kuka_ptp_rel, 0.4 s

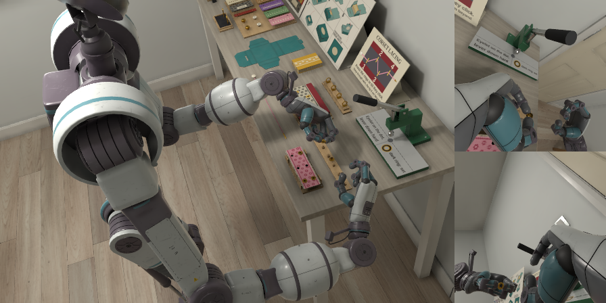R joints 16 21 -10 77 144 -65 -62, 602 -140 125, 0 100 -2, 70 1 71, 11, tips 24 36 134, 26 80 136, 9 55 92. L joints 16 13 -13 111 53 -72 61, 571 -19 135, -19 -93 -33, -86 -1 51, 0, tips 25 -49 132, 27 -79 135, 9 -55 79. Torso joints 557. Base. Camera 189 -1028 1293, 6 69 -72, 95 -26 -17

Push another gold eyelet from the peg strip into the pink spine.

R: PTP_REL {A1 0.04, A2 0.00, A3 -0.02, A4 0.08, A5 -0.04, A6 0.07, A7 0.02}
R: GRIP(10.8)
L: PTP_REL {A1 -3.58, A2 -0.66, A3 1.50, A4 -0.39, A5 4.08, A6 5.84, A7 8.78}
L: GRIP(0.2)
